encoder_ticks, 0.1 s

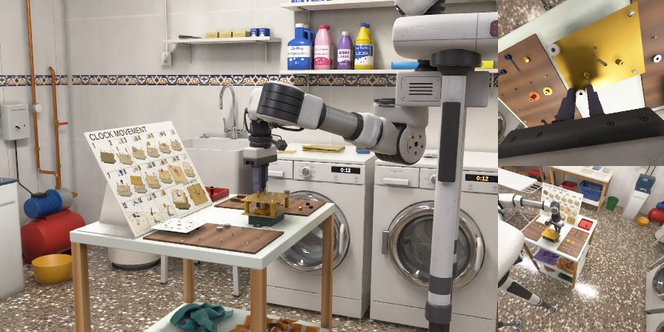R joints -55 107 88 123 75 82 -56, 636 -57 80, 0 0 -100, 20 98 0, 21. Torso joints 623. Base. Camera 53 1456 403, 37 -91 -16, -93 -38 0
1425,3262,3051,3447,2901,2987,1413,21,623,0,0,2048

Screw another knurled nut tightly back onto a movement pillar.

1425,3290,3066,3447,2885,2960,1069,21,623,0,0,2048
